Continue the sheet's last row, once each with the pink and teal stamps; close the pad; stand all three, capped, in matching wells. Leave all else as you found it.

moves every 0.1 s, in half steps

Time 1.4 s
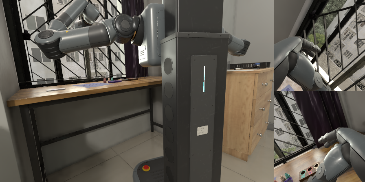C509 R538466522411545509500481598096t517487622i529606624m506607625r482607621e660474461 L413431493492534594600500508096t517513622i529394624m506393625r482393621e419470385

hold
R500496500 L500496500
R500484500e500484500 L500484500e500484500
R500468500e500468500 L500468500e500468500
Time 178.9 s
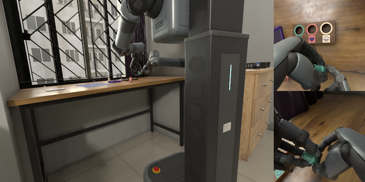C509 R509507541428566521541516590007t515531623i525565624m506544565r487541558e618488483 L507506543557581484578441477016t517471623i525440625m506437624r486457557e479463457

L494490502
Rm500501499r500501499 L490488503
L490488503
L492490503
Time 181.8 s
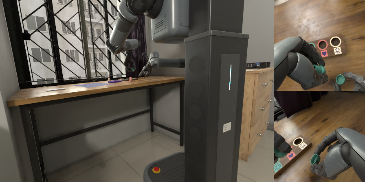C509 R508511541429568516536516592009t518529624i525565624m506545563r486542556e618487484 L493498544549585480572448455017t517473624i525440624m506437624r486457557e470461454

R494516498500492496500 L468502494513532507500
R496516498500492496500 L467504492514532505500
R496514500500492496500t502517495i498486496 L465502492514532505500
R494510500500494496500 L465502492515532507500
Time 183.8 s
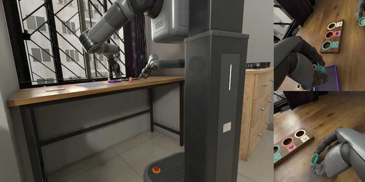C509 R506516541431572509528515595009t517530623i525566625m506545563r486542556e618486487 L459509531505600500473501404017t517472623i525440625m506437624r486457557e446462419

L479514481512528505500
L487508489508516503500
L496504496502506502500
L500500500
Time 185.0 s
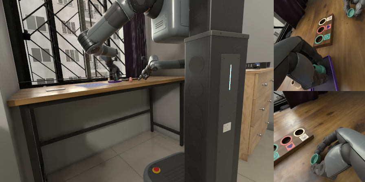C509 R506518541431572509528515595009t518529623i525565624m506545563r486542556e618486486 L458515528502600502463502407017t517472623i525440625m506437624r486457557e446463416

R500506500 L500508500
R498506500 L500506500
L500504500
hold
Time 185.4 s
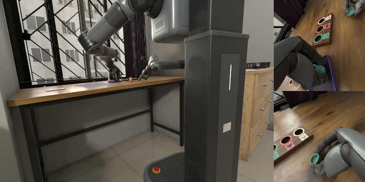C509 R506519541431572509528515595009t518529624i525565624m506545563r486542556e618486486 L458516528502600502463502407017t517472623i525440625m506437624r486457557e446464416

hold
L500502502
L500504502
L498504500
hold
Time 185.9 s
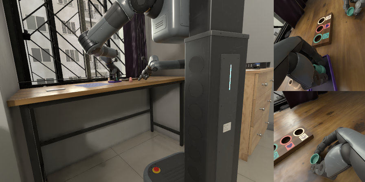C509 R506519541431572509528515595009t518529624i525565624m506545563r486542556e618486486 L458516528502600502463503407017t517472623i525440625m506437624r486457557e446464417

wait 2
Rt501508498i499492498 Lt500492498i500505498m500504498
R498502500t500501500i500499500 Lt500501500i500501500m500501500
Rt500499500i500501500 Li500499500m500499500
Rt500499500i500502500 Lt500501500i500498500m500498500
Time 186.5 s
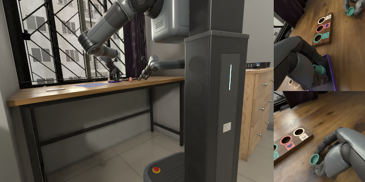C509 R506519541431572509528515595011t517527624i525566625m506545563r486542556e618486486 L458516528502600502463503407020t516475624i525440625m506436625r486457557e446464416

Rt500498500i500503500 Lt500501500i500497500m500497500
R500500500t500498500i500503500 L500500500500498500500t500502500i500497500m500497500
R504484500t500490499i501510500m500499504r500499504 L500488500502496500500t500507500i501489500m500493500r500501504
R510462499t500489499i501514500m500499507r500498506 L502476500504492500500t500508500i501491500r500501505
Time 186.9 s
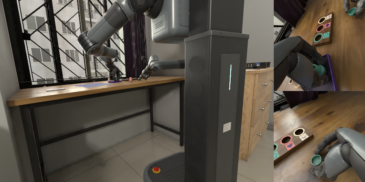C509 R506517541431572509528515595017t517524624i526570624m506544564r487542557e618486486 L457516528502600502465503406027t516477624i525435625m506432625r486457557e446464416

R518442503500494500500t500492500i501509501m500499509r500498507 L502478500508480501500t500503500m500496500r500501505
R527434508500486500500i500502500m500500506r500499506e538472525 L502488498512470501500t500499500r500501505
R533446518498476500500i500498500m500500504r500500504 L502494498514466501500t500497500r500501505
R536466526498470500500 L502498498514466501500r500501504
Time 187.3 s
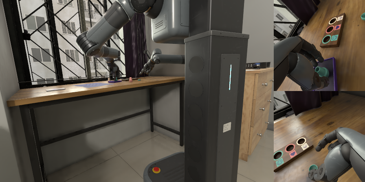C509 R512505542431572502518515597028t517516624i526578625m506543573r487540565e626481491 L458512528500599510484510402035t517479624i526428625m506428625r487459564e447467410

R536480526498466500500m500500502r500500501 L502500500514466501500
R534488526498464500500r500500501 L502500498512466501500
R532490526500464502500 L504502498512466501500
R534490528500466502500 L502502498514464503500i500501500
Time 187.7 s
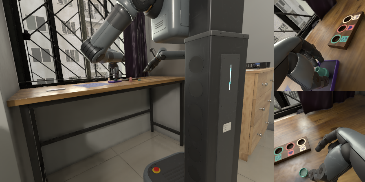C509 R518502546432572485496516599028t517516624i526577625m506543575r487540566e637471495 L458512528497598518506518402034t517478624i526428625m506428625r487460566e454476406

R534490528498466500500e536430532 L504500498514464503500
R532490526498466500500e528424534 L504500498514466503500
R532490526498466500500 L502502500514466503500
R532492526498466500500 L502502500512468501500
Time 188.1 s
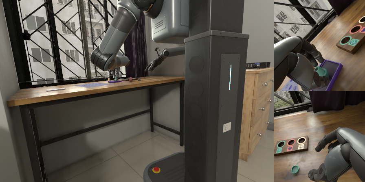C509 R526500552439571466467517593028t517516624i526577625m506543575r487540567e644455502 L458512528488595527535530411033t517478624i526429625m506428625r487460566e465486404

R532490526498468500500 L502500500506480502500
R527492520498470500500 L500500500502494502500
R515494511498480500500
hold
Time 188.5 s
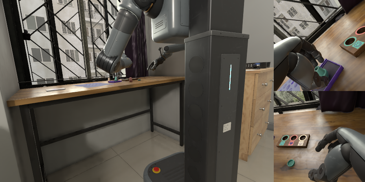C509 R532498557447571454449517584028t517516624i526577625m506543575r487540567e644447506 L458512528485595529542533415033t517478624i526429625m506428625r487460566e469488404

L500500498
R500500498
hold
hold
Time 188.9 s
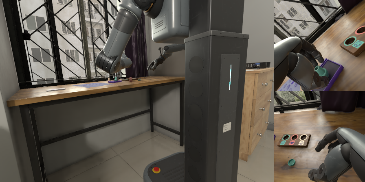C509 R532498556447571453449517584028t517516624i526577625m506543575r487540567e643447506 L458512528485595529542533415033t517478624i526429625m506428625r487460566e469488404

L494500502t500495500i499506500m500505500
L490500503
L492500503t500495500i499507500m500505500
Lt500496500i499507500m500505500
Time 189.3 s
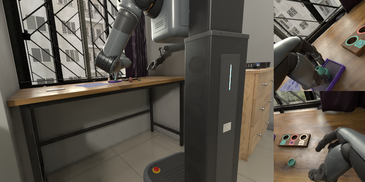C509 R532498556447571453449518584028t517516624i526577625m506543575r487540567e643447506 L456512528485595529542533415022t517473624i525436625m506433625r487460566e468488404

Lt500496500i499507500m500505500
Lt500496500i499507499m500505500
Lt500496500i499507499m500505500
Lt500495500i499506500m500505500
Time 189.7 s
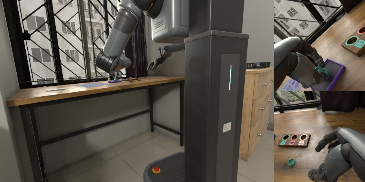C509 R532498556447571453449518584028t517516624i526577625m506543575r487540567e643447506 L456512528485595529542533415012t517470624i524443625m506439625r487460566e468488405

Lt500497500i500501500m500501500
Lt501491497i500503498m500504498r500500499
Lt502483494i499507496m500508496r500500497
Lt503477491i499511495m500511494
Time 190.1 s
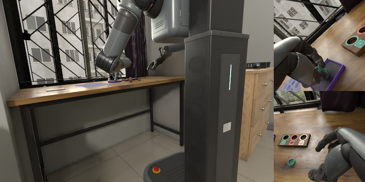C509 R532498556447571453449518584028t517516624i526577625m506543575r487540567e643448506 L456512528485595529542533415008t517467623i524445624m506440625r487460565e468488404

L500496500t502479492r500500497
L500490500t502479492i499511496m500512495r500500497
hold
Lr500500497
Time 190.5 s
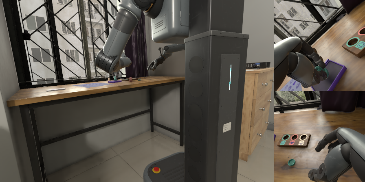C509 R532498556447571453449518584028t517516624i526577625m506543575r487540567e643447506 L456511528485595529542533415007t517466623i524446624m506440624r487460561e468488405

hold
Lr500499497
L500500500498500498500
L500500502490498497500
L500500504483496493500r500499498e486488529
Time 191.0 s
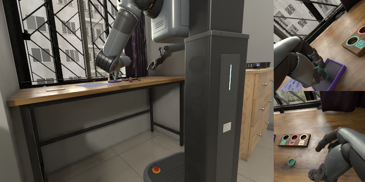C509 R532498556447571453449517584028t517516624i526577625m506543575r487540567e643447506 L457511528487596524543528414007t517466623i524446624m506440624r487459558e467487406

L502500506479494491500
L502500504480494493500
L502504502486498497500
L500508500
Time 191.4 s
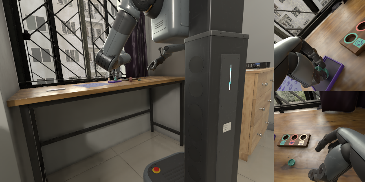C509 R532498556447571453449518584028t517516624i526577625m506543575r487540567e643448506 L457512529490599512547515413007t517466623i524446624m506440624r487458556e465485413

L500508500
L500506500
hold
hold
L500496500
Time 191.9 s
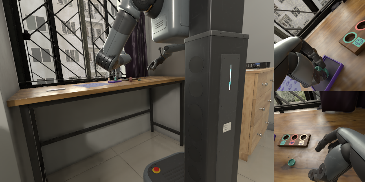C509 R532498556447571453449517584028t517516624i526577625m506543575r487540567e643448506 L457513529490599512546515413007t517466623i524446624m506440624r487458556e466485413

L498486496
L491472489
L482466475
L465476454
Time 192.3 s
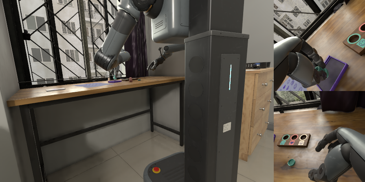C509 R532498556447571453449518584028t517516624i526577625m506543575r487540567e643448506 L455508526490599512546515413007t517466623i524446624m506440624r487458556e464484411

L450492437
L443498428500500498500
L443498426
L443500426
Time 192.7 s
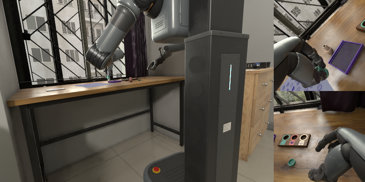C509 R532498556447571453449518584028t517516624i526577625m506543575r487540567e643448506 L443506511491599512547515413007t517466623i524446624m506440624r486458556e460483396

L445500428e485478425
L449502433
L456504441
L469514460
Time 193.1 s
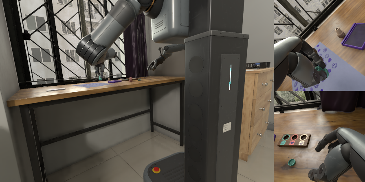C509 R532498556447571453449518584028t517516624i526577625m506543575r487540567e643448506 L433507498491599512547515413007t517466623i524446624m506440624r487458556e458478381

L485522481
L494518494
hold
hold
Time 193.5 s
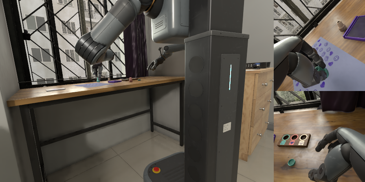C509 R532498556447571453449518584028t517516624i526577625m506543575r487540567e643448506 L430510494491599512547515413007t517466623i524446624m506440624r487458556e459478378

hold
L502508498
L504518498498500498500
L502520498
L500514500
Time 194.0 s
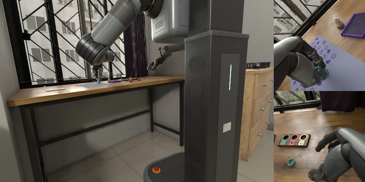C509 R532498556447571453449518584028t517516624i526577625m506543575r487540567e643448506 L431513493492599511547514413007t517466623i524446624m506440624r487458556e460479378

L500512500
L500510500
hold
hold
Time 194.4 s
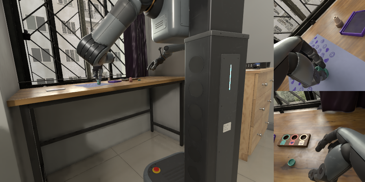C509 R532498556447571453449517584028t517516624i526577625m506543575r487540567e643448506 L431515494492599512547514413007t517466623i524446624m506440624r486458556e460479378

L500504500
L500506500t501479492i499509496m500512494r500499500
hold
hold
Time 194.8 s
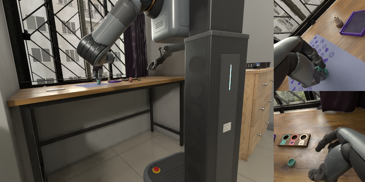C509 R532498556447571453449517584028t517516624i526577625m506543575r487540567e643448506 L431515494491599512547514413007t516466623i524446624m506440624r486457556e460479378

hold
L500496500
L500484500
L508464505
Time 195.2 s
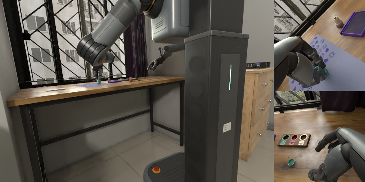C509 R532498556447571453449518584028t517516624i526577625m506543575r487540567e643448506 L431514493492599511547514413007t516466623i524446624m506440624r486457556e460479378

L521450515502500502500
L550464531504498504500t502482494i499507497m500511495
L577486547504500504500t501486495i500505498m500509496
L590496554506500504500
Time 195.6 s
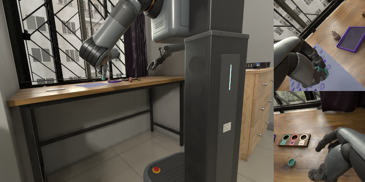C509 R532498556447571453449517584028t517516624i526577625m506543575r487540567e643448506 L441507500490599514547517413007t516467623i524446624m506440624r486457556e461482384

L592500556506500504500e523528551
L594502556506500504500t502483495i500506498m500510496e526526552
L592500554506502504500t503480493i499507497m500511495e530526556
L592500554506502502500t503478492i499509497m500512494e534524556
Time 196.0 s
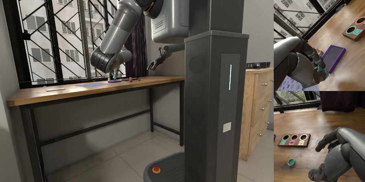C509 R532498556447571453449518584028t517516624i526577625m506543575r487540567e643448506 L461506512487597518546522414007t516467623i524446624m506440624r486457556e467488396

L592502556508500501500e536520558
L592500556508500503500t502485495i500505498m500509496
L592500554506500504500t502483495i500506498m500510496
L592500554506500504500t502481493i499507497m500511495
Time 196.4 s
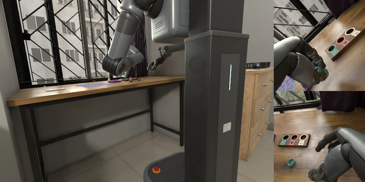C509 R532498556447571453449518584028t517516624i526577625m506543575r487540567e643448506 L481506524485596523546528416007t516467623i524446624m506440624r486457556e476492409

L592502554506502504500t503478492i499509496m500512494
L586502550506502504500e538500558
L577502545506500502500e534496552
L558504534506500502500e527494538
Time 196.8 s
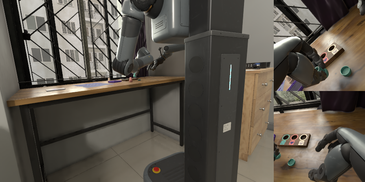C509 R532498556447571453449518584028t517516624i526577625m506543575r487540567e643448506 L500507536482595527545532417007t516467623i524447624m506441624r486457556e485492422

L538508521e508492526
L517508511e497494512
L502504502
hold
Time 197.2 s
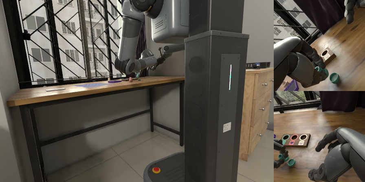C509 R532498556447571453449518584028t517516624i526577625m506543575r487540567e643448506 L505508539482594529545534417007t516467623i524447624m506441624r486457556e486491425

hold
L512504501513500507500
L522512502523500512500
L520518497527500514500
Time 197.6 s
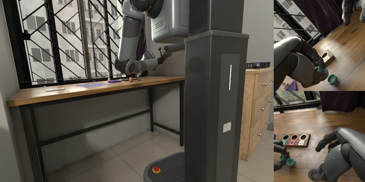C509 R532498556447571453449518584028t517516624i526577625m506543575r487540567e643448506 L507509540477590536543543421007t516467623i524447624m506441624r486457556e486492424

L510520493527502514500
L504518494517502509500
L502514496
L504508496
